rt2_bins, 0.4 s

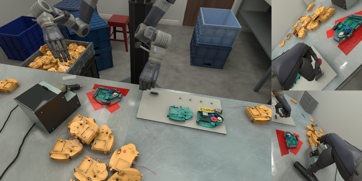R 513 -240 193, 24 24 -94, 66 67 34, 96, tips 15 -12 123, 21 106 124, 4 106 125, -13 107 122, -28 104 102. L 510 143 63, -1 0 -100, -96 27 1, 0, tips 18 -35 106, 19 -55 108, 7 -44 68, -10 -41 60, -22 -41 54. Base. Camera 1067 217 611, -69 -15 -71, -22 98 0

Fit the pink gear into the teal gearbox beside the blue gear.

0 128 128 128 128 128 128 0 128 128 128 128 128 128 128 128 128 128 128 128 128 128 128 146 61 128 128 128 112 254 128 128 128 128 128 128 128 128 128 128 128 128 128 128 128 128 128 128
